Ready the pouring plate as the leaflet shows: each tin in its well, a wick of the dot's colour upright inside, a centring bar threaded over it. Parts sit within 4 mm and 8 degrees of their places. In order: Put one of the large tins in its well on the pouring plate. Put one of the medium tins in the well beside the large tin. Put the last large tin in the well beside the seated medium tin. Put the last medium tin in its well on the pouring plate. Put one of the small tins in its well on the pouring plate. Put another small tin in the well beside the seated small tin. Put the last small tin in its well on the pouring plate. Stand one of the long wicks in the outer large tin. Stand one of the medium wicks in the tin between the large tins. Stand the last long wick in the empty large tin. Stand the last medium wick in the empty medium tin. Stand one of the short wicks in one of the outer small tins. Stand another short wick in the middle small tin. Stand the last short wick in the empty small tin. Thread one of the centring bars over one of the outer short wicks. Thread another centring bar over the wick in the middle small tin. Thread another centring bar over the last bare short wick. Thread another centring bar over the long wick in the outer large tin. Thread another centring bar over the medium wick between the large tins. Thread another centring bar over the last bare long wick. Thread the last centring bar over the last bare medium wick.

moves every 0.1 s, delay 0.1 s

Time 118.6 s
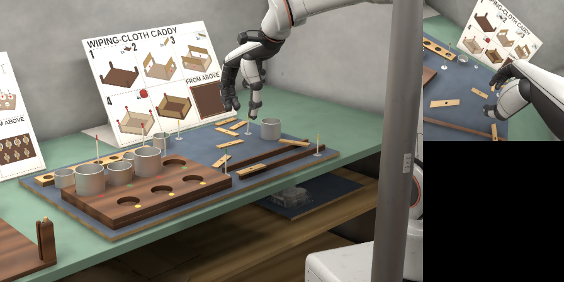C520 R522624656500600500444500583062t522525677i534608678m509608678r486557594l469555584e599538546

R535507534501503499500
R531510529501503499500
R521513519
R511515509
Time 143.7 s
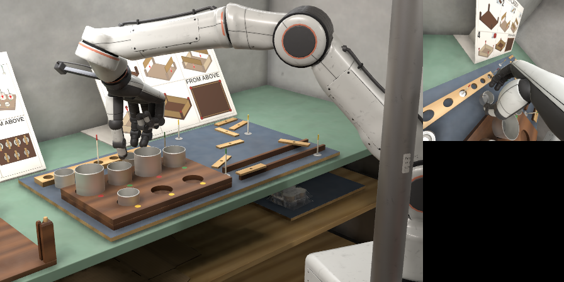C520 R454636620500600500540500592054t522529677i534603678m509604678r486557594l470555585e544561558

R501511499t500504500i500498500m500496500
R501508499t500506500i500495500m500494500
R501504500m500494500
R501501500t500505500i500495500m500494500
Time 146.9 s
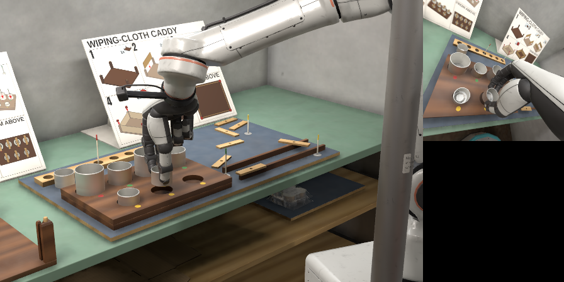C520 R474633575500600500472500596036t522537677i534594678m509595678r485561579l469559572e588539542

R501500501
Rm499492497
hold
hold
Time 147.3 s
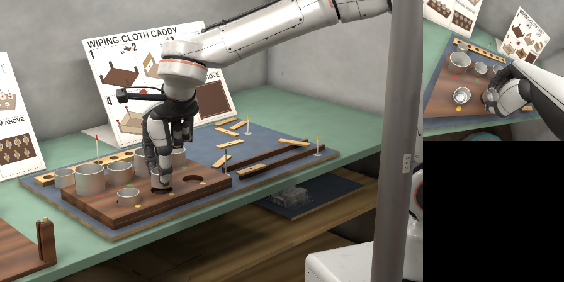C520 R474634575500600500472500596036t522537677i534594678m509595678r485561579l469559572e588539542

hold
hold
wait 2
R500504501
R500508501
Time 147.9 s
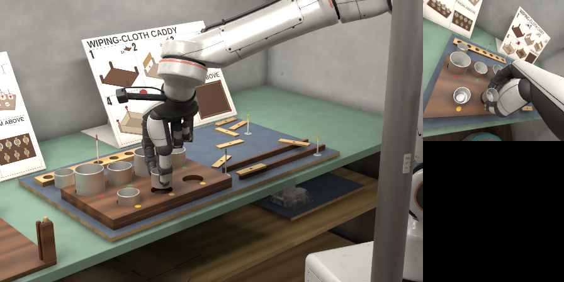C520 R474634575500600500472500596036t522537677i534594678m508594678r485561579l469559572e588539542

R501510500
R501508500
R501506500
R501503500
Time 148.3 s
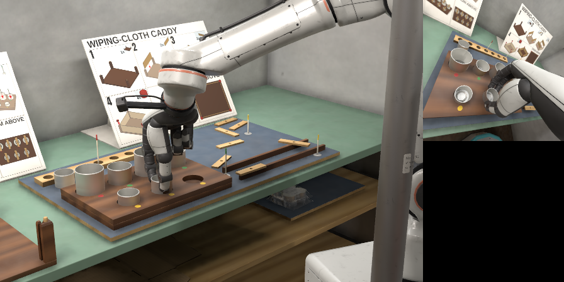C520 R474638575500600500472500596036t522537677i534594678m508594678r485561579l469559572e586539542

R501501500
hold
hold
R501499500500498500500t500508498i499497499m500494498
R501499500500497500500t500503500i500499500m500498500
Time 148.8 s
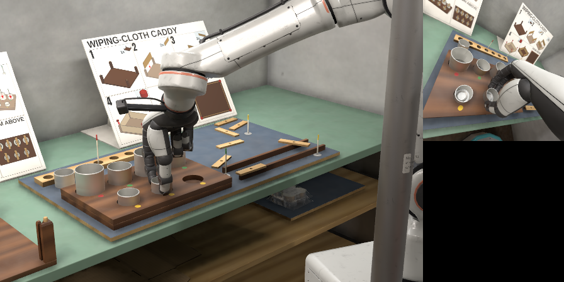C520 R474639575500600500472500596036t522537677i534594678m508594678r485561579l469559572e586539542

Rt500499500i500501500m500501500
Rt500499500i500502500
Rt500499500i500502500m500502500
Rt500498500i500503500m500502500
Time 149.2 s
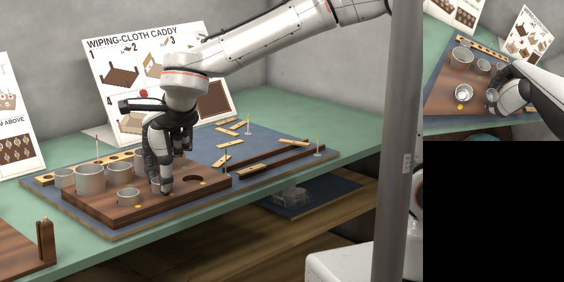C520 R474639575500600500470500595039t522535677i534595678m508596678r485561579l469559572e586539542

Rt500495500i500505500m500506500r500499502l500499502
R501498500t500496500r501496504
R501492500t500498500m500503500r500497508l501497507
R500482501i500502500m500501500r500499506l501498505
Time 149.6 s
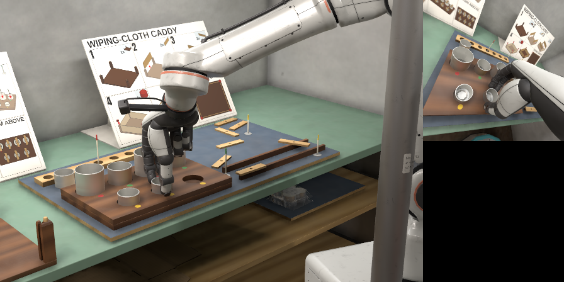C520 R474639575500600500470500595048t522531677i534600678m509601678r486559581l469558574e586539542

R497469502t500498500i500503500m500502500r500500504l502497505
R492461504500499500500r500500503l501498504
R483468506500496500500r500500503
R477479509500493500500r500500503l500500503
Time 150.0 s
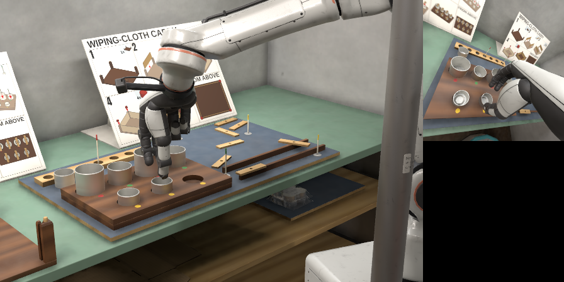C520 R472627576500600500469500595052t521530677i534603678m509603678r486557588l470555580e588539542

R480491508500488500500r500500503
R488496505500484501500r500500503l500501502
R492498503500481501500
R492499504500481501500
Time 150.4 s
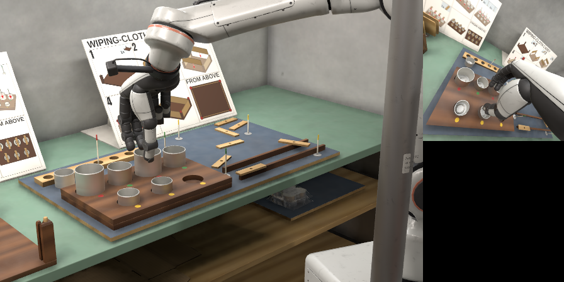C520 R464622579501600500453500588053t521529677i534604678m509603678r486557592l470555583e586539543

R490499504500481501500r500500501
R489499505500481501500
R488500505500481502500
R488501506499481502500
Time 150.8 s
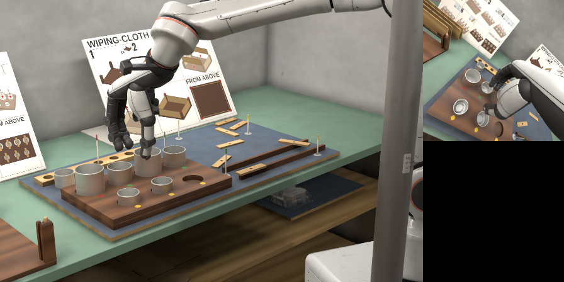C520 R460621581501600501430500571053t521529677i534604678m509603678r486557594l469555584e587539544

R486502506499481501500
R484502507500481501500
R483503507500481502500
R483503507499482502500
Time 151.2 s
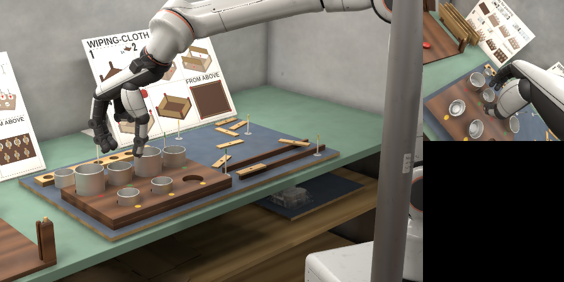C520 R453622583501600501412501548053t521529677i534604678m509603678r486557594l469555584e583540546

R483503507499482501500
R482503507500481501500
R482503508500481501500
R482504507499481501500
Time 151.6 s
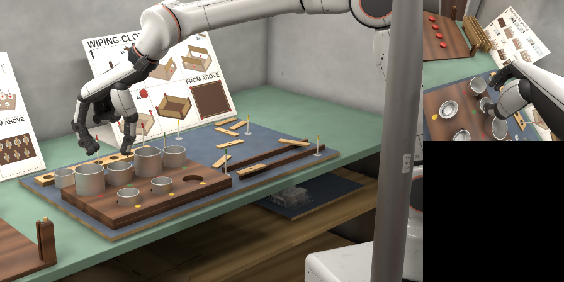C520 R445624586501600501402501521053t521529677i534604678m509603678r486557594l469555584e575542550

R483504507499481501500
R484504507499482501500
R485503506499482501500
R486503505499481501500
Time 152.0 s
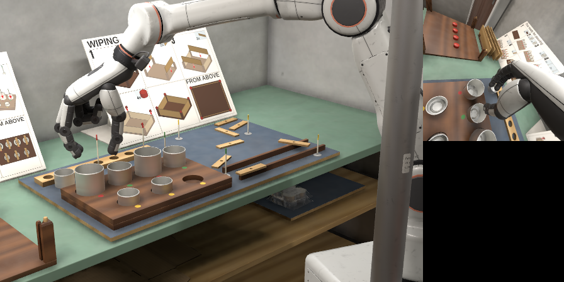C520 R437625589501600501400501493053t521529677i534604678m509603678r486557594l469555584e565547557

R488503505499481501500
R489503505499482501500
R490503504499482501500
R491502504499481500500
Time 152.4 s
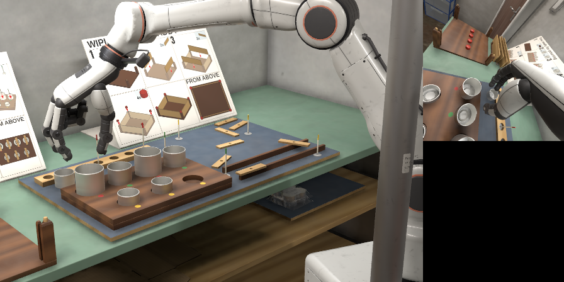C520 R431627591500600501406500465053t521529677i534604678m509603678r486557594l469555584e554555564

R492502503499481500500
R491503503499483500500
R485506506500487500500
R480510508500492500500
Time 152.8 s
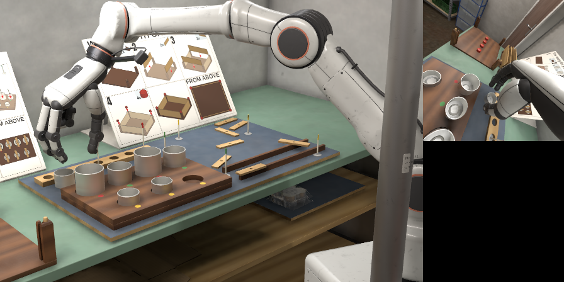C520 R427628593499600501420500440053t521529677i534604678m509603678r486557594l469555584e544566571

R482513506499496500500
R487514504
R493511503500501500500
R498507501
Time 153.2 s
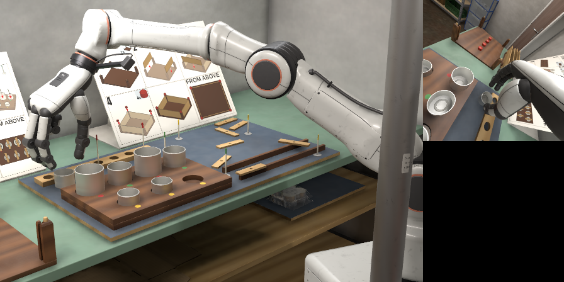C520 R419633596499600500425500433053t521529677i534604678m509603678r486557594l469555584e533582576

hold
hold
hold
hold
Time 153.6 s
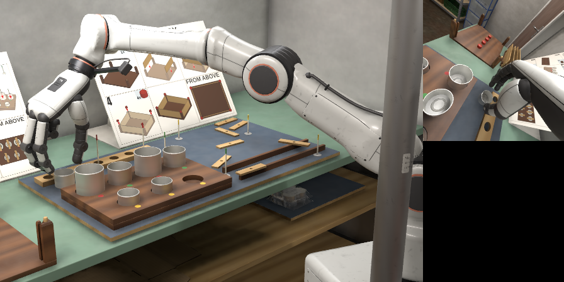C520 R418635596500600500425500434053t521529677i534604678m509603678r486557594l470555584e532583576

hold
hold
R502498499
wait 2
R501499499
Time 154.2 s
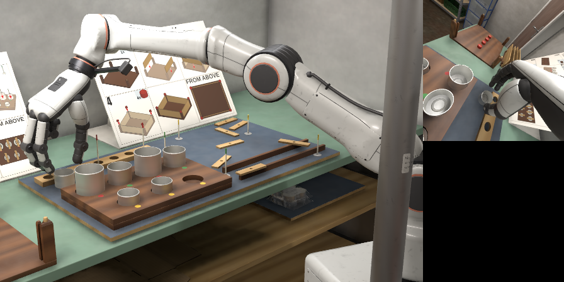C520 R418635596500600500425500434053t521529677i534604678m509603678r486557594l469555584e533583576

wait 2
R502500499
R502502499
R502504499
R502506499
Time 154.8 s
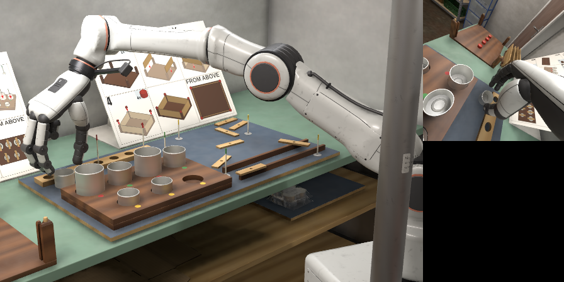C520 R419636596499600500425500434053t521529677i534604678m509603678r486557594l469555584e533582576

R502509499
R501512500t500503500i500499500m500497500
R501511499t500506500i500495500m500494500
R501506499
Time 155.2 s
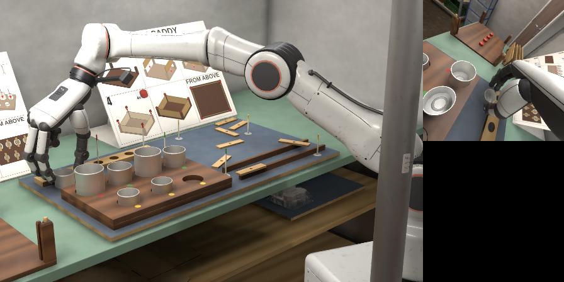C520 R419641596500600500425500434051t522531677i534603678m509602678r486557594l469555584e533581576

Rt500505500i500495500m500494500
R502499500t500505500i500495500m500494500
Rt500505500i500495500m500494500
R501499500t500500499i500495500m500499499
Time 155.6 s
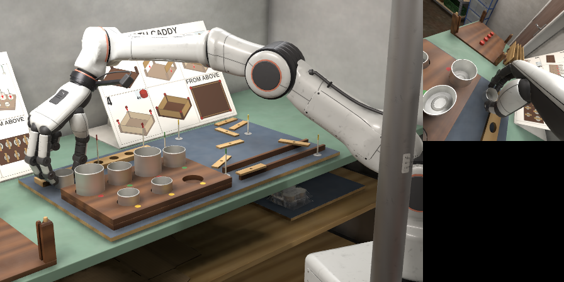C520 R419642596500600500425500434038t522536677i534596678m509595679r486557594l470555584e533581576

Rt500503499i500499500m500498499
Rt500508498i499499499m500496498r500500498l501501498
R501496499t500512498i499498499m500495499r500500496l501501496
R502492499t500509498r500500496
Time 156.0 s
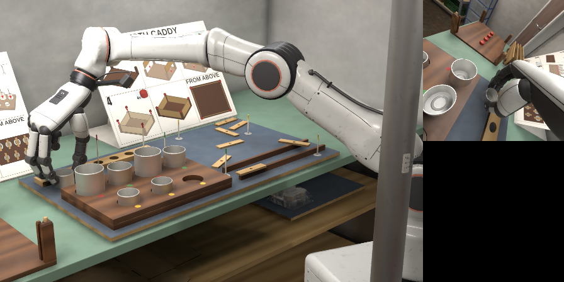C520 R419642596500600500425500434037t522537677i534596678m509594678r486557593l470556583e533581576

R502483499r500500496l501501496
R504474500m500495498r500500496l501501497
R513466499r500500496l501501497
R523461498i500496499r500501496l500501497
